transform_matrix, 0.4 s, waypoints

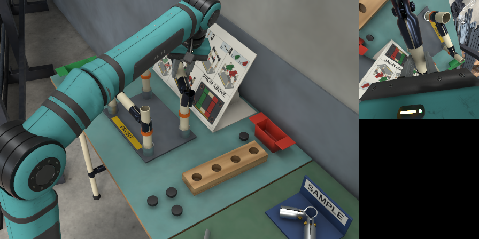R 673 -132 1076, 3 24 -97, -48 85 20, 27. Camera -215 -468 1798, 68 26 -69, 35 -94 0
matrix: -0.875 -0.484 0.027 0.673 -0.465 0.853 0.239 -0.132 -0.139 0.197 -0.971 1.076; gripper: 0.027

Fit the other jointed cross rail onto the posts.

matrix: -0.604 -0.790 -0.102 0.768 -0.776 0.554 0.303 -0.048 -0.183 0.262 -0.947 1.032; gripper: 0.001
